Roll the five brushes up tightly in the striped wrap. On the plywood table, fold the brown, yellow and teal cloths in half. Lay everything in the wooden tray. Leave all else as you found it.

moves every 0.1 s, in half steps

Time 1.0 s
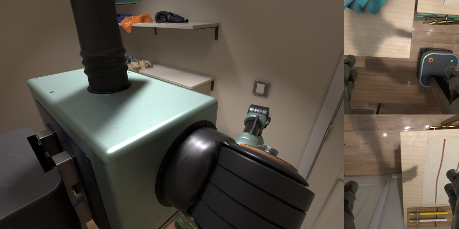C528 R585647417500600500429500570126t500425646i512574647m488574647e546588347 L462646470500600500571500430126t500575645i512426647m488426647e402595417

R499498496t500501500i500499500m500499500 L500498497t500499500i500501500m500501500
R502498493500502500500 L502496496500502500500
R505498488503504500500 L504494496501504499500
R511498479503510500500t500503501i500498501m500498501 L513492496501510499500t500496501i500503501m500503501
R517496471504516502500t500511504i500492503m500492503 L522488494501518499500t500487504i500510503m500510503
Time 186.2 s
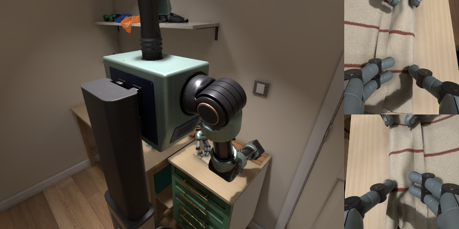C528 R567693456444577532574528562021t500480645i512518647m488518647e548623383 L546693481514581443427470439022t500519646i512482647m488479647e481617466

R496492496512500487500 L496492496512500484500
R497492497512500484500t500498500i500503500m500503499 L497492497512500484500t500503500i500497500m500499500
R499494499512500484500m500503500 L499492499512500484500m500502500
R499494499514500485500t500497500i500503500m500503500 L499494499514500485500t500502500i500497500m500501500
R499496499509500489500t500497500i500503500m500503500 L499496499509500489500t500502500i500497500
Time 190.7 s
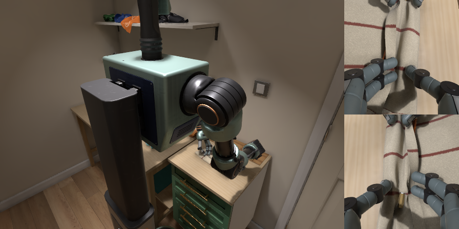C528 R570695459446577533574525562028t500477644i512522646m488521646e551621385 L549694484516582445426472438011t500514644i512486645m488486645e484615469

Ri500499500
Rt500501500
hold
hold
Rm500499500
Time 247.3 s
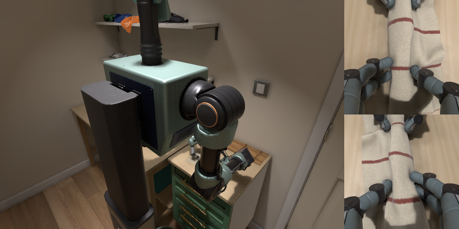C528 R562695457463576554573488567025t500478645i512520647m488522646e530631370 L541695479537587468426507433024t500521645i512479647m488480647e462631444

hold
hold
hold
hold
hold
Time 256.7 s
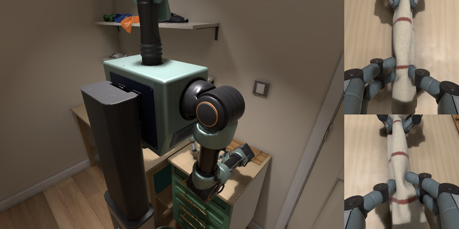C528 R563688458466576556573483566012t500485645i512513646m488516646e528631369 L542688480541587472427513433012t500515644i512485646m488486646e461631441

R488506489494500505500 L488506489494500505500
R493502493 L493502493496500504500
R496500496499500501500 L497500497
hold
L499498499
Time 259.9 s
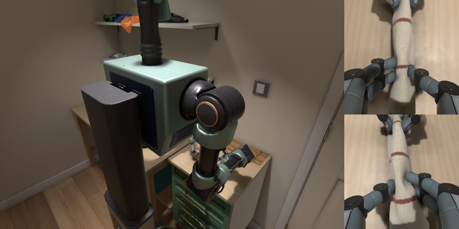C528 R561690456463576553573489567012t500485645i512513646m488516646e528631369 L540690478538587468427507432010t500514645i512486646m488487646e461631441

R493506495491500508500 L493508495492500509500i500502500
R496508496490500509500 L495508497491500511500
R499508499490500509500i500499500 L499506499490500509500t500498499
R500506500490498509500 L499506499490500509500m500502499
R500506500489500512500 L500506500488502511500i500502499
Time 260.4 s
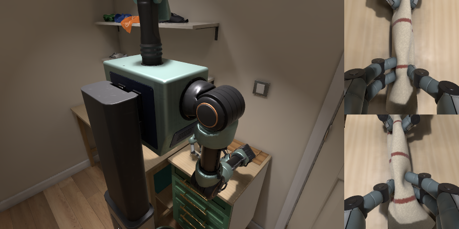C528 R560692455456577546574501568012t500485645i512513646m488516646e532631372 L539692477530587461427495432010t500514645i512486647m488487646e464630446

R500504500489500512500t500502500m500498500 L500506500489502512500
R499504499488500511500 L500504500491500511500
R499502499490500509500i500498500 L499504499490500509500
R500502500491500508500 L499504499491500508500
R499502499494500505500t500502499m500497499 L499504499495500507500t500496499
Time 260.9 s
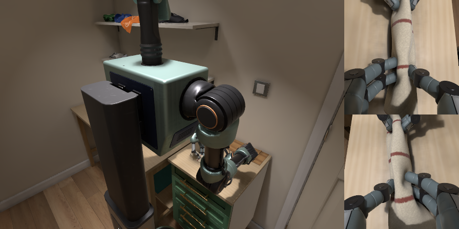C528 R560693455449577540573514567012t500485645i512513646m488515647e537630376 L540693477522585453427482434010t500515645i512487646m488489645e469629452

Li500502500m500501501
Rm500498499 Lt500495499
R499498499t500501500 Li500503499
Ri500499500m500499500 Lt500494498
Lm500501500
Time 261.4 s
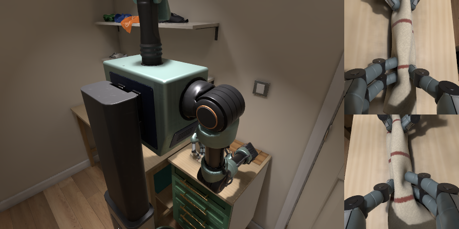C528 R560694455448577538573516567012t500485645i512512647m488515646e538630376 L540693477520585452427480434009t500515645i512488646m488490645e470629453

Rt500501500
hold
hold
hold
hold
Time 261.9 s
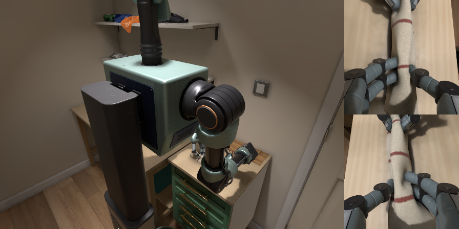C528 R560694455448577538573516567012t500485646i512513647m488515647e538630376 L540693477520585452427480434009t500515645i512488646m488490645e470629453

hold
hold
hold
L497502500
Rt500499500i500502500m500501500 Lt500496499i500502500m500499501
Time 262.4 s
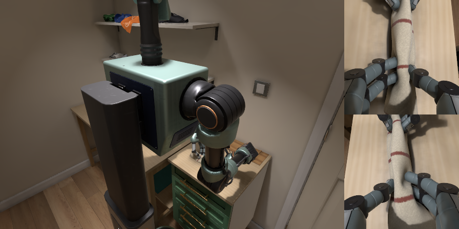C528 R560694455448577538573516567012t500485646i512513647m488515647e538630376 L540693477520585452427480434007t500514645i512487646m488491644e470629453

Rt500498500i500504500 Lt500498499i500501500m500498501
R499498499 L496500498t500501500i500499500m500495502
R499496499501500499500t500496500i500505500m500503500 L496498498t500505500i500496500m500491502
R499494499t500498500i500503500 L499498499501500499500t500504500i500497500m500493502
R499494499501500499500t500496500i500504500m500505500 L499496499t500507500i500494500m500488502
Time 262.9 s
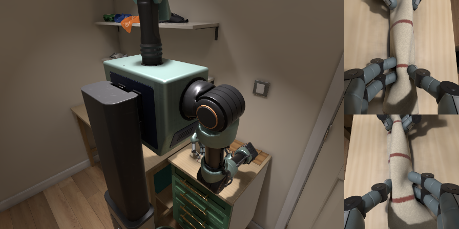C528 R560693455449577539573515567018t500481646i512517647m488517647e537630376 L539693477520585452428480434012t500516645i512485646m488488645e470629452

R500494500t500498500i500502500m500502500 L497496497500500497500t500503500i500497500
R500494500501500499500t500496500i500504500m500504500 L499496499t500506500i500494500m500486501
R497494500t500498500i500502500m500501500 L499496499501500499500t500503500i500497500m500489501
R497494500501500499500t500495500i500505500m500505500 L499496499503500497500t500506500i500494500m500487501
R499494499503500497500t500498500i500502500m500502500 L499496499503500497500t500503500i500496500m500495500
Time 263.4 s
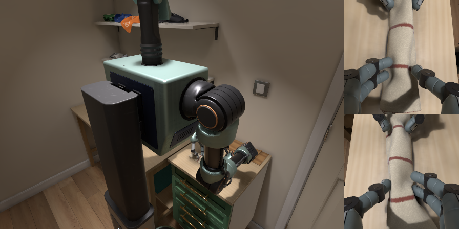C528 R560692455449577539573514567028t500477646i512522647m488522647e536630376 L539692477522585453427482434031t500524645i512478646m488472647e468629451

Rt500495500i500506500m500506500 L499494499t500505500i500494500m500499500
R499494499503500497500t500498500i500502500m500502500 L499494499503500497500t500504500
R499492499t500494500i500506500m500506500 L499494499t500505500i500495500m500499500
R499492499503500497500t500498500i500502500m500501500 L499492499503500497500m500499500
R499492499504500496500t500494500i500506500m500506500 L499490499504500496500t500505500i500495500m500497500
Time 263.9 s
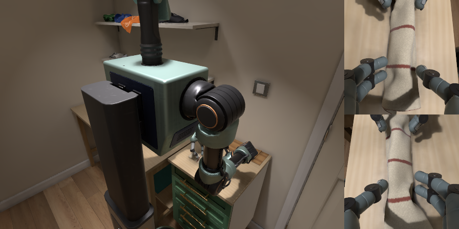C528 R560691455451577541573511567040t500471646i512528647m488528647e535630374 L539691477524586455427485433042t500530645i512471647m488470647e467629450

R499488499504500496500t500499500i500502500m500502500 L497488497504500496500t500503500i500497500m500498500
R497484497504500496500t500494500i500506500m500507500 L497484497504500496500t500505500i500495500m500496500
R497480497506500495500t500499500i500502500m500502500 L499480499506500495500t500502500i500497500
R499476499506500492500t500493500i500507500m500506500 L499476499506500492500t500505500i500495500m500495500
R499474499506500492500t500498500i500502500m500501500 L497474497506500492500t500502500i500497500m500497500
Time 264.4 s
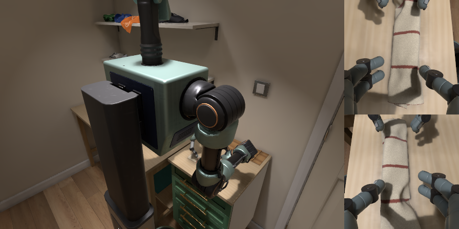C528 R561686455455577545574503567050t500466646i512533647m488533647e531631372 L539686477528587459426492433052t500535645i512466647m488466647e465630446

R496478498506500495500t500495500i500505500m500505500 L499478499506500495500t500504500i500496500m500496500
R497484500504500496500 L499484499504500496500
hold
hold
hold
